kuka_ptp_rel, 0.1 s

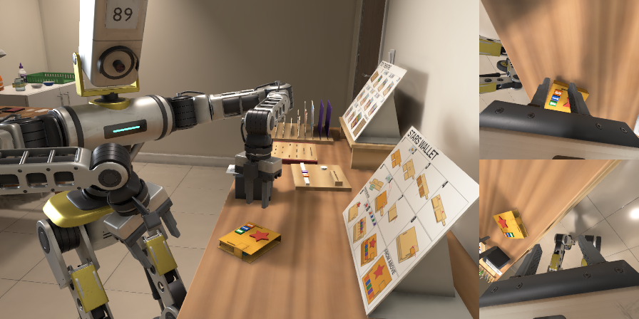R joints 100 50 -97 109 -68 69 -129, 412 -115 96, -4 42 -91, 7 -90 -42, 70. L joints 104 57 -100 121 -83 87 -15, 372 211 75, 1 0 -100, 98 19 1, 36. Torso joints 281. Base. Camera 990 -481 505, -67 67 -32, 71 71 1

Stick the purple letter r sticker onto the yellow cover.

R: PTP_REL {A1 0.20, A2 -0.02, A3 0.12, A4 -0.06, A5 0.21, A6 0.23, A7 0.02}
L: PTP_REL {A1 1.13, A2 5.07, A3 -0.67, A4 0.20, A5 -0.14, A6 0.96, A7 -2.84}
SET_torso({t1 -2.0})
